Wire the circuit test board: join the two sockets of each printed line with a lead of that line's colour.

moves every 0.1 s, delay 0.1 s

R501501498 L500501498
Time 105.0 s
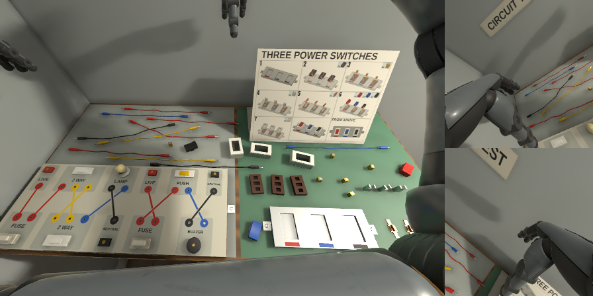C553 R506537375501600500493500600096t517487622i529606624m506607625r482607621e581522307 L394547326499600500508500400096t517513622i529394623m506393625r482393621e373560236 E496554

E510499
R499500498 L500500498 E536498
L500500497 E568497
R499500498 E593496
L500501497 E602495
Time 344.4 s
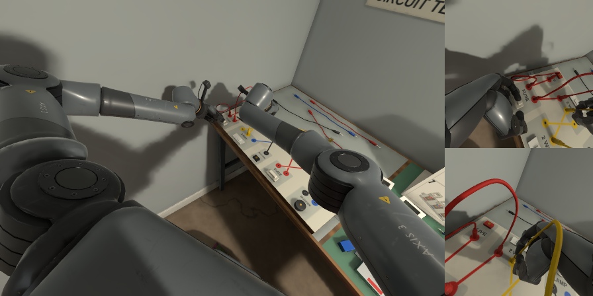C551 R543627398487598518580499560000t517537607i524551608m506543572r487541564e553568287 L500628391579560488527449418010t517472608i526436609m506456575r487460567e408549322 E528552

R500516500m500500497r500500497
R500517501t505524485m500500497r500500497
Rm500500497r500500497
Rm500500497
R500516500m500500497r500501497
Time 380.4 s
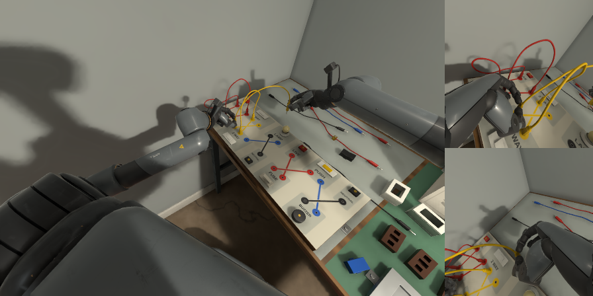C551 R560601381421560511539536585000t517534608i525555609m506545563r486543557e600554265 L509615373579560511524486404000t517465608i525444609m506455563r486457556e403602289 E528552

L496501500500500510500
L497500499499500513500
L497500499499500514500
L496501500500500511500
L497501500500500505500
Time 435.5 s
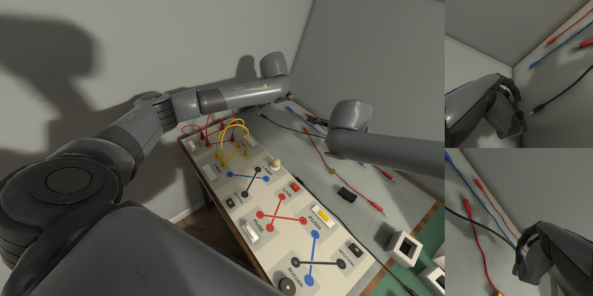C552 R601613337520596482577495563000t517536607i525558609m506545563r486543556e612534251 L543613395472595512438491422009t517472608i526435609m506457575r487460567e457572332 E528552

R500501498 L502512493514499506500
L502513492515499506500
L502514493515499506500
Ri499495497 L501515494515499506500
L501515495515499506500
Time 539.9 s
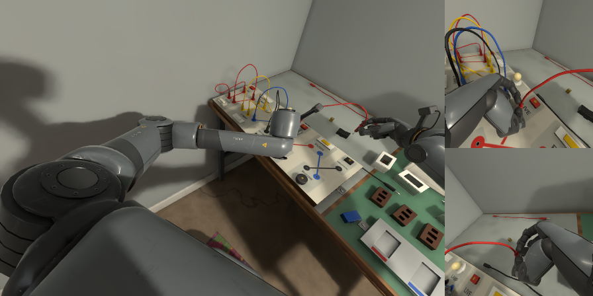C551 R618602356437559551571517568000t518534608i525555609m506545563r486543556e623572224 L571616367566575510525490404000t517465608i525444608m506455564r486457556e456586330 E528552

Lt504479488i499517488
Lt505477486i499519487
Lt505475484i498521485
Lt505477485i499519486
L500503501t504480488i499516489
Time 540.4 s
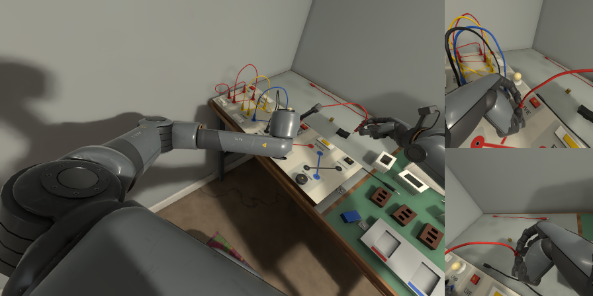C551 R618602356437559551571517568000t518534608i525555609m506545563r486543556e622572224 L571616367566574510525490404000t517465608i525444608m506455564r486457556e456586330 E528552

L500502501t504482490i499514491
Lt504484491i499513492
Lt503485492i499512493
L500501500t503486492i499511493
Lt503487493i499510494
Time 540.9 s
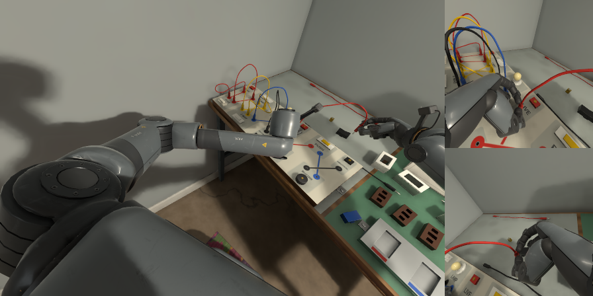C551 R618602356437559550571517568000t518534608i525555609m506545563r486543556e622572224 L571616367566575510525490404000t517465608i525444608m506455564r486457556e456586330 E528552

Lt503489494i499508495
L500502500t503491495i500507496m500500499
L500503500t503488494i499509495
L500504500t503487493i499509494
L500506500t503485492i499512493
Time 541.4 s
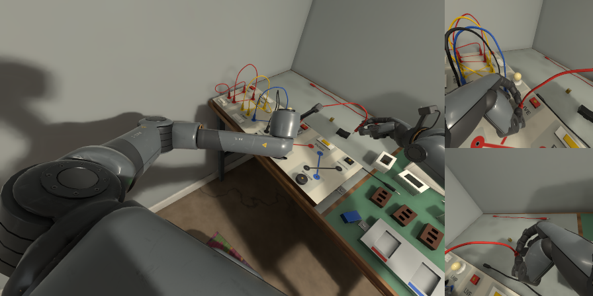C551 R618602356437559550571517568000t518534608i525555609m506545563r486543556e622572224 L571616366566575510525490404000t517465608i525444608m506455563r486457556e456586330 E528552

L500507500t504482490i499514491m500500501
Lt505480488i499516489
L500504501t505478486i499518488
Lt506476484i499519486
Lt506475483i499520485
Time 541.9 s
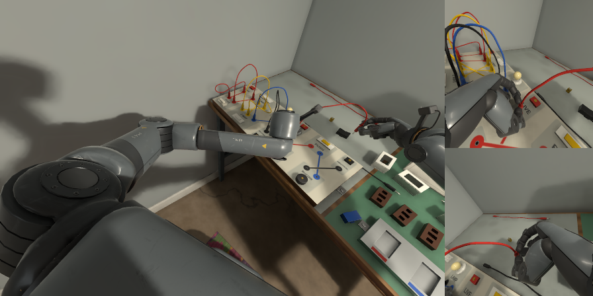C551 R618602356437559550571517568000t518534608i525555609m506545563r486543556e622572224 L571617366566574510525490404000t517465608i525444608m506455564r486457556e456587330 E528552

Lt505480488i499516489
L500503500t501493497i499506497
L500502500t500501500i500499500
L500501500500500502500t500502500
L500499500499500504500t500503500i500498500
L501497500499500509500t500503500i500497500
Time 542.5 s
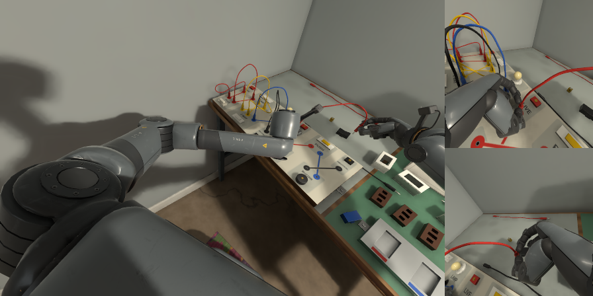C551 R618602356437559550571517568000t518534608i525555609m506545563r486543556e622572224 L570617366564576509525490404000t517466608i525443608m506455564r486457556e456586329 E528552

L501494500499500514500t500503500i500496500m500500502r500501502e518483508
L501494500499499516500m500501505r500501505e521481508
L501495500499499516500i500498501m500500506r500501505
L502495500499500516500t501500500m500500506r500501505
L501495500499500516500m500500506r500501505
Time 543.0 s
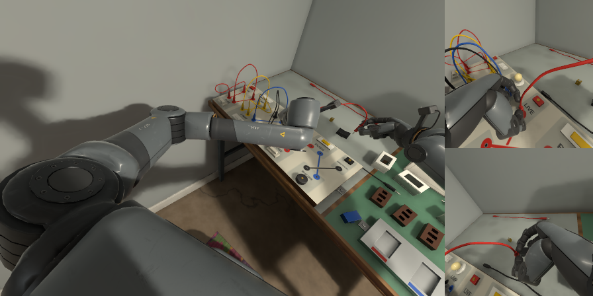C551 R618602356437559550571517568000t518534608i525555609m506545563r486543556e622572224 L570614367542590508528495404006t517469608i525439609m506456569r487458561e465579333 E528552

L501495500498500516500r500501504
L502495500498500514500r500501503
L501497500500500509500m500500501
hold
hold
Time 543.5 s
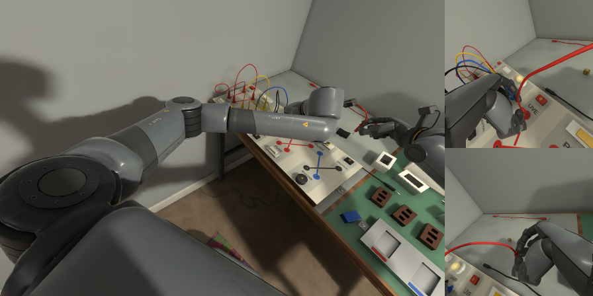C551 R618602356437559550571517568000t518534608i525555609m506545563r486543556e622572224 L570612366520598506529500404005t517469608i525439609m506456574r487460566e476573333 E528552

hold
L501502501t500497500i500503500
L502503501t500495500i500505500
Li500505500
L500502500t500496500i500505500
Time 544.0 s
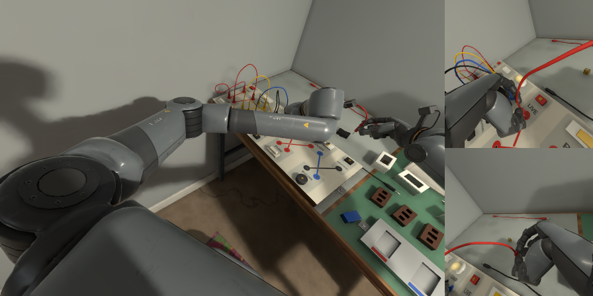C551 R618602356437559550571517568000t518534608i525555609m506545563r486543556e622572224 L570612367520598506529500404000t517466608i525442609m506456575r487460566e477573333 E528552

Lt500497500i500505500
Lt500497500i500505500
L500503500t500496499i500505499
L500505500t501496497i500505497
L500508500t502486492i499513491m500500498r500500498
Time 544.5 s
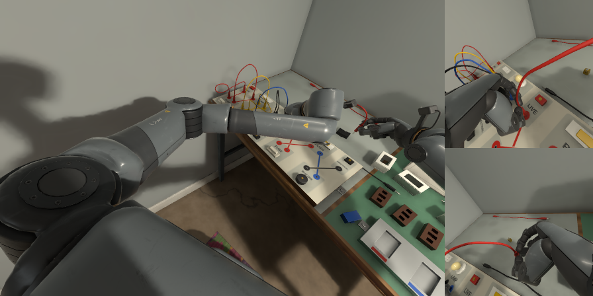C551 R618602356437559550571517568000t518534608i525555609m506545563r486543556e622572224 L571613367521598507529500404000t517463609i524447610m506456575r487460566e477573333 E528552

L500511500499500500500t504477485i498521483m500500497r500500497
L500514500t505474483i498523481m500500497r500500497
L500516501m500500497r500500497
L499518501m500500497r500500497
L500518501m500500497r500500497
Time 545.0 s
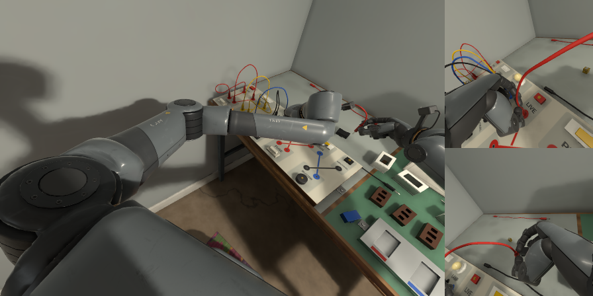C551 R618602356437559551571517568000t518534608i525555609m506545563r486543556e623572224 L571615367522597507529500404000t516463608i524447609m506456570r487460562e477574333 E528552

Le500501499
Lm500500497r500499497
L500517501
Lm500500497r500499498
L500516501i498522482
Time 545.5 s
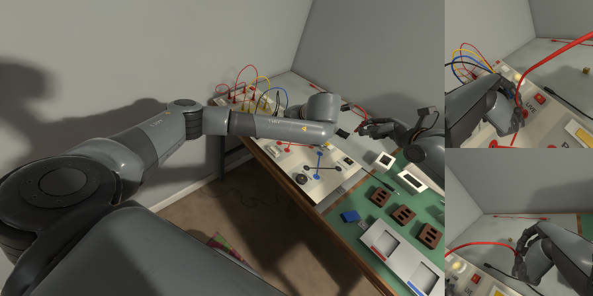C551 R618602356437559551571517568000t518534608i525555609m506545563r486543556e623572225 L571615368522597507529500404000t516463608i524447609m506456566r487459558e477574333 E528552

R502503502 L500508500t504482489i499515488m500500501r500500501
Rt500505498i500496498 L500499500499500501500t502496497i500501496m500500506r500501505
L497487501500501499500t501507501i501489500m500499507r500501505
R499499500499501500500 L493472501500503497500t500510501i501488500m500500506r500501506
R495497498498502500500 L487460499500505496500t500511501i501488502m500500505r500500505e480485510
R493498498497502499500 L482454499500506495500t500505500i500496501e474483511
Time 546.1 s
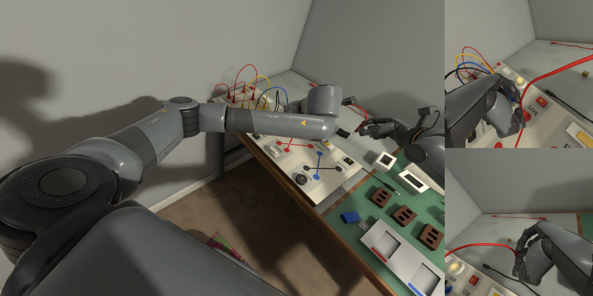C551 R618602356437559550571518568000t517534608i525555609m506545563r486543556e622572223 L569609367524597505527499404005t517468608i525439608m506456572r487460563e474573333 E528552

R490499498497502499500 L478454500500507493500t500500499e469487509
R486499498497503499500 L475457501500508492500i500501500e463489507
R478500496497504499500 L467461502500509491500
R469499494498504498500 L460468502500510490500
R459499493498504498500 L455482504499511489500
